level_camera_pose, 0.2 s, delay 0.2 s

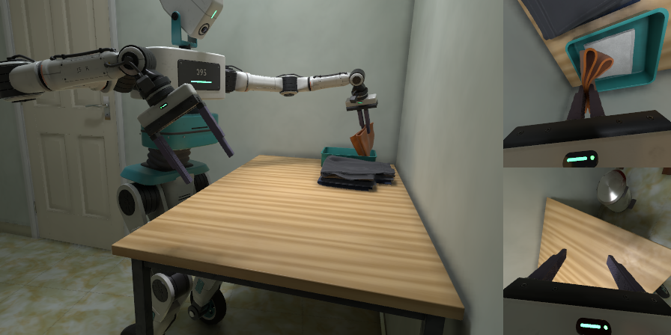R -93 156 712, 56 83 -4, -83 56 5, 100. L 534 165 1550, 32 91 27, -86 16 48, 10. Base. Camera 1120, 0 22 98, 100 -2 0
R477539428556583496417556505100 L634541638532591527414516548010 B500500500

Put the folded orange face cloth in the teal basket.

L633544637531591529414515548005
